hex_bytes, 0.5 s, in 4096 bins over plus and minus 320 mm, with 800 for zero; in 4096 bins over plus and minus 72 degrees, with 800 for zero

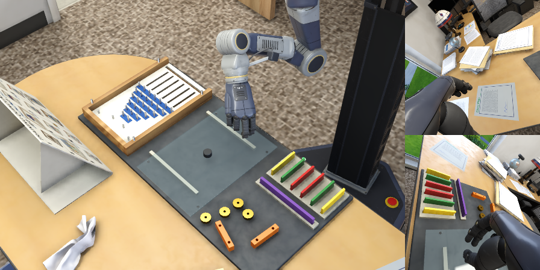R 74 1086 954, 1 100 -5, 13 -5 -99, 11, tips 15 33 124, 24 59 125, 6 60 125, -10 40 65, -21 39 59. L 497 776 638, 0 100 0, 58 0 82, 96, tips 15 12 123, 21 -106 124, 4 -106 125, -13 -107 122, -28 -104 102. Base. Camera 1189, -3 76 65, 100 4 0

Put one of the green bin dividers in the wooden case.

A1FA1F83A812816554DC27FA7E280C80081880880081080580080081A80180080D7FE800801800800800000800800800800800800800800800800800800800800800800800800
